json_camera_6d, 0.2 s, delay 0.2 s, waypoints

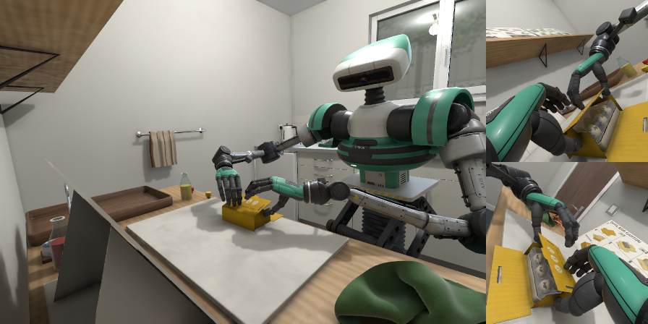R -23 131 739, 14 95 -27, 18 -29 -94, 52, tips 14 13 125, 21 80 125, 4 79 125, -12 80 122, -28 82 109. L 45 122 673, -71 65 29, 67 74 -2, 60, tips 15 -9 125, 21 -85 126, 4 -84 126, -12 -85 122, -28 -87 109. Base. Camera 1162, -5 -99 -16
{"right": {"position": [-0.023, 0.131, 0.739], "rotation": [0.973, -0.087, 0.212, 0.179, -0.289, -0.940], "gripper": 0.052, "thumb": [0.014, 0.013, 0.125], "index": [0.021, 0.080, 0.125], "middle": [0.004, 0.079, 0.125], "ring": [-0.012, 0.080, 0.122], "little": [-0.028, 0.082, 0.109]}, "left": {"position": [0.045, 0.122, 0.673], "rotation": [0.226, -0.180, 0.957, 0.670, 0.742, -0.019], "gripper": 0.060, "thumb": [0.015, -0.009, 0.125], "index": [0.021, -0.085, 0.126], "middle": [0.004, -0.084, 0.126], "ring": [-0.012, -0.085, 0.122], "little": [-0.028, -0.087, 0.109]}, "base": [0.000, 0.000, 0.000]}

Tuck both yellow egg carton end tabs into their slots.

{"right": {"position": [-0.023, 0.137, 0.740], "rotation": [0.974, -0.085, 0.211, 0.177, -0.298, -0.938], "gripper": 0.048, "thumb": [0.015, 0.016, 0.124], "index": [0.021, 0.079, 0.125], "middle": [0.004, 0.079, 0.125], "ring": [-0.012, 0.080, 0.122], "little": [-0.028, 0.082, 0.109]}, "left": {"position": [0.046, 0.123, 0.673], "rotation": [0.240, -0.174, 0.955, 0.666, 0.745, -0.032], "gripper": 0.061, "thumb": [0.015, -0.009, 0.124], "index": [0.021, -0.085, 0.126], "middle": [0.004, -0.084, 0.126], "ring": [-0.012, -0.085, 0.122], "little": [-0.028, -0.088, 0.109]}, "base": [0.000, 0.000, -0.001]}
